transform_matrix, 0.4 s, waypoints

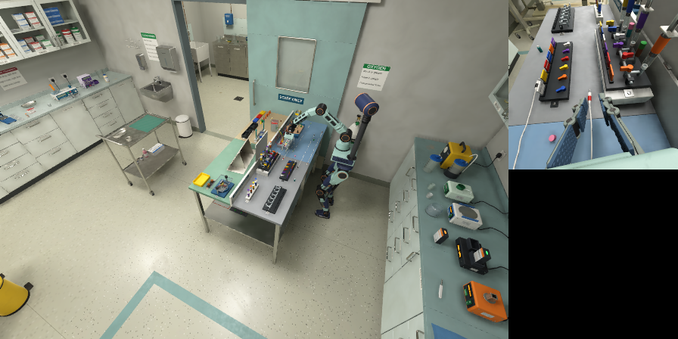R 584 186 949, 3 68 -74, 98 11 14, 28. Base. Camera 48 2000 2427, 32 -65 -69, -90 -43 -2
matrix: -0.178 0.983 0.031 0.584 0.729 0.111 0.675 0.186 0.660 0.143 -0.737 0.949; gripper: 0.028
base: 0.000 0.000 0.000

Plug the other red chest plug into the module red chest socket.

matrix: -0.001 1.000 0.031 0.580 0.658 -0.023 0.752 0.224 0.753 0.022 -0.658 0.925
